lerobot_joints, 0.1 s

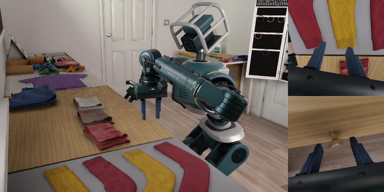R joints 119 129 -128 114 77 -43 -28, 328 -536 728, 67 2 -75, 21 -96 17, 55. L joints 116 70 -86 113 110 -113 -42, 360 327 980, -1 2 -100, 100 0 -1, 41. Torso joints 241. Base. Camera 584 1188 1337, -21 -93 -30, -98 22 1
{"right_j1.pos": 118.6, "right_j2.pos": 128.6, "right_j3.pos": -127.5, "right_j4.pos": 114.0, "right_j5.pos": 77.3, "right_j6.pos": -43.5, "right_j7.pos": -28.1, "right_grip.pos": 50, "left_j1.pos": 115.7, "left_j2.pos": 70.1, "left_j3.pos": -86.4, "left_j4.pos": 113.3, "left_j5.pos": 109.8, "left_j6.pos": -113.0, "left_j7.pos": -42.5, "left_grip.pos": 37, "t1.pos": 241.3, "forward.pos": 0.0, "left.pos": 0.0, "turn_left.pos": 0.0}

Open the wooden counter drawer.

{"right_j1.pos": 119.1, "right_j2.pos": 127.7, "right_j3.pos": -128.8, "right_j4.pos": 113.4, "right_j5.pos": 76.7, "right_j6.pos": -42.6, "right_j7.pos": -27.5, "right_grip.pos": 50, "left_j1.pos": 115.7, "left_j2.pos": 70.1, "left_j3.pos": -86.4, "left_j4.pos": 113.3, "left_j5.pos": 109.8, "left_j6.pos": -113.0, "left_j7.pos": -42.5, "left_grip.pos": 37, "t1.pos": 241.2, "forward.pos": 0.0, "left.pos": -0.1, "turn_left.pos": 0.0}
